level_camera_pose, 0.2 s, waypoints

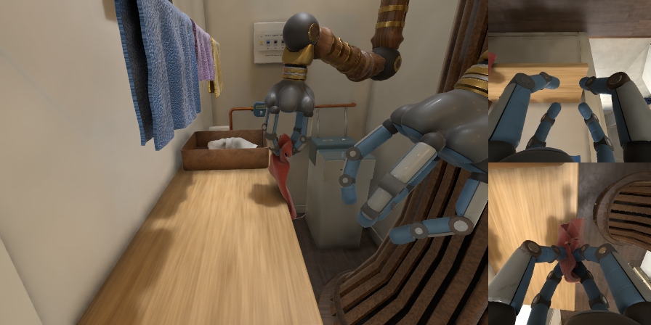R 97 213 631, -12 99 1, 69 9 -72, 18, tips 0 -20 176, 15 2 174, 2 17 175, -17 0 175. L 180 199 299, -53 85 1, 59 37 -71, 55, tips 0 38 179, 38 0 179, 0 -38 179, -38 0 179. Base. Camera 1202, -1 36 93, 100 3 0
R524553408488599501569509428018t500500500i500500500m500500500r500500500 L545550325447585501559537429055t500500500i500500500m500500500r500500500 B500500500

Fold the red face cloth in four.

R519554408486599501569510428003t500507496i493498496m498491495r508501496 L545550325447585501559537429056t500499500
